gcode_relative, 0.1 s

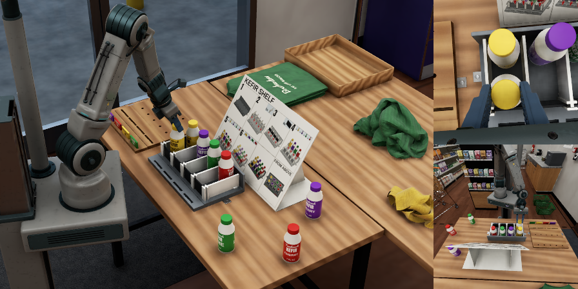R 377 329 136, 36 14 -92, 35 -94 0, 33. Base. Camera 150 -1624 1438, 15 80 -58, 98 -19 0

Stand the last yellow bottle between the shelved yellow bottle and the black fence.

G91 G1 X1.0 Y-0.3 Z-5.0 A0.0 B0.0 C0.0 S23.2
